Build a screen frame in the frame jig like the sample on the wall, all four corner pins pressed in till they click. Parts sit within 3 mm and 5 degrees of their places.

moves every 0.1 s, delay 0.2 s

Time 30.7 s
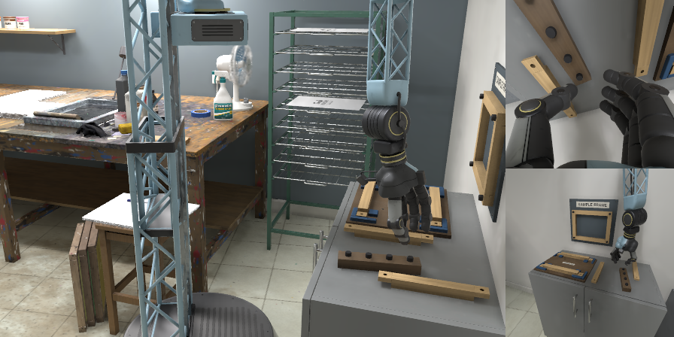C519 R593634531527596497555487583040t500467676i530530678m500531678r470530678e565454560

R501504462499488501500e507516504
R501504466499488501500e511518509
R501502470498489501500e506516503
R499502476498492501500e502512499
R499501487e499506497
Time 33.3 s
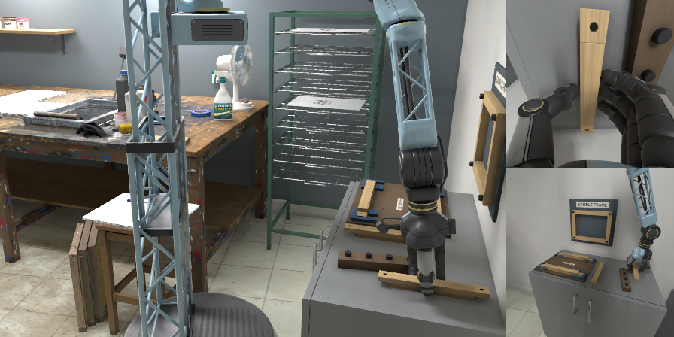C519 R597653505516599500530495595032t500472676i530527678m500527678r470526678e570484563

Rt500500499i500501500m500496500r500501500
Rt500505498i500499499m500499499r500498499
Rt500511496i500495499m500496499r500495498
Rt500518494i500492498m500493498r500491498
R500499500t500518493i500491497m500492497r500490497
R500498500i500491497m500491497
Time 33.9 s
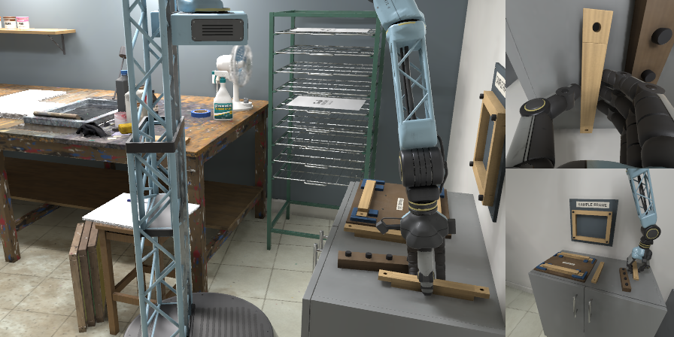C519 R597653505516599500530495595026t500475676i530525678m500525678r470524678e570484562

R500493500
R500484500
R501471504
R501460512e503460508
R504461528499501499500
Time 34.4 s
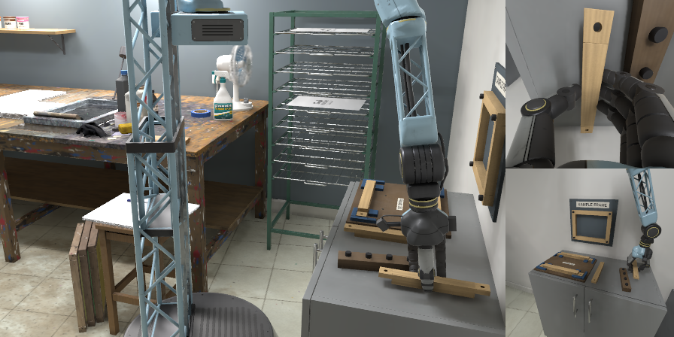C519 R598651505516599500530495595025t500476676i530525678m500524678r470524678e571481563

R507473547499501497500
R508486555498500497500
R508493550498500498500e496474502
R507496543499500498500e495482498
R506497540500501497500e499486504
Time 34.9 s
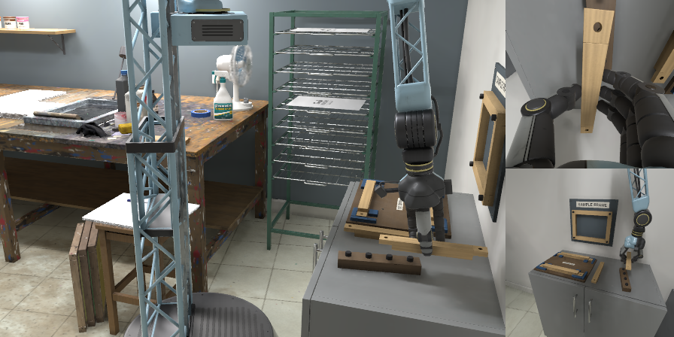C519 R600635521519598498530496595025t500476676i530525678m500524678r470524678e571460567

R506497539500501497500e509491520
R506497539499500498500e518495537
R507497537499500498500e518496539
R507497540499500498500e515495537
R508496547499500497500e513493537
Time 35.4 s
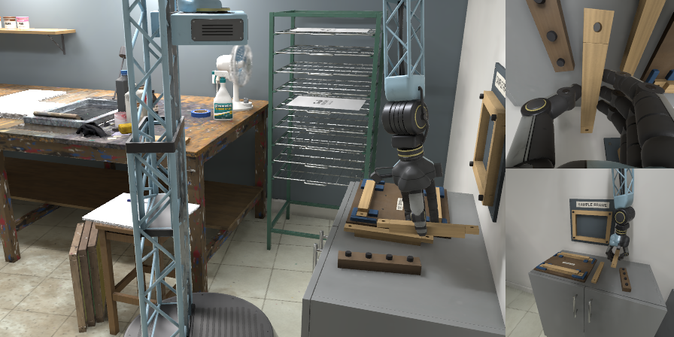C519 R604633542523597496531497595025t500476676i530525678m500524678r470524678e573454575

R510496557499500497500e514493544
R511497565499501498500e516496555
R511499567e516498563
R511499568500500499500e513500564
R511500568501500499500e508498558
